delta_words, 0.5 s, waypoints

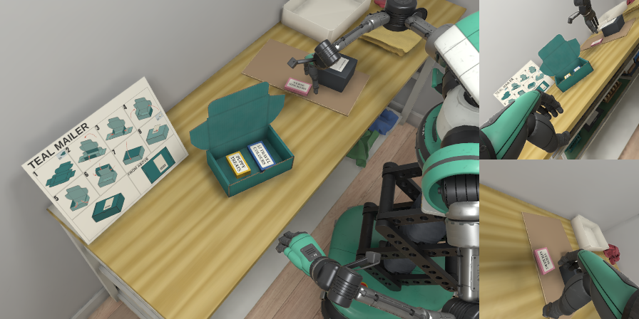R 262 1024 1079, 13 99 -2, -16 4 99, 83, tips 15 -2 125, 21 96 126, 4 96 126, -13 96 122, -27 94 108. L 160 998 434, -12 97 23, 47 26 -84, 37, tips 15 -21 124, 22 -73 125, 4 -73 126, -12 -74 122, -27 -76 109. Base. Camera 1149, 1 81 59, 100 -1 0

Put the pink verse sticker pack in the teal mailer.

R left 44 down 23 away 93 tipaway 2 cw 33 tipright 3 open 1t500500500i500500500m500500500r500500500l499503499 L right 0 tipaway 0 open 1t500500500i500500500m500499500r500501500l500500500 B500500500
